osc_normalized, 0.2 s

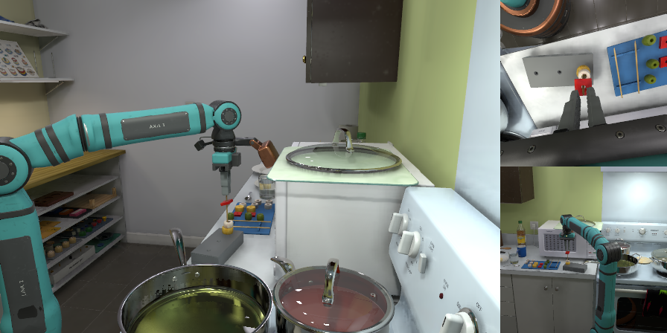R 519 243 175, 0 0 -100, 14 99 0, 12. Base. Camera 642 -783 491, -5 97 -23, 100 5 -2

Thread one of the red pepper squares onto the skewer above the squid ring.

[-0.002, 0.002, -0.056, 0.000, 0.000, 0.000, 0.79, 0.000, 0.000, 0.000]
